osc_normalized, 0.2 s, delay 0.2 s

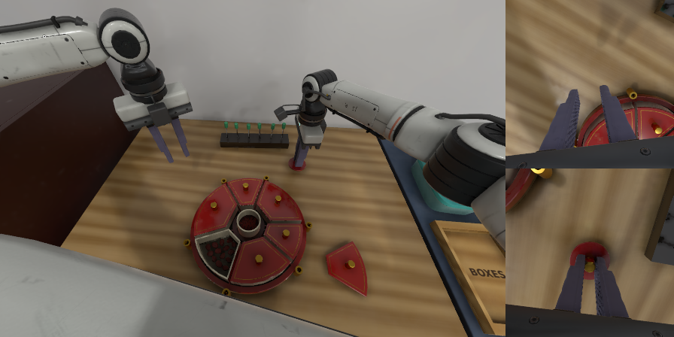R 587 -24 787, 0 0 -100, 96 26 0, 15. L 421 290 909, 0 0 -100, 71 -71 0, 30. Base. Head 14 52. Camera 143 19 1272, 60 15 -78, 25 -97 0

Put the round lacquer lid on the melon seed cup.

[-0.015, 0.009, 0.068, 0.000, 0.000, 0.000, 0.88, 0.000, 0.000, 0.000, 0.000, 0.000, 0.000, 0.53, 0.000, 0.000, 0.000, 0.000, 0.000]
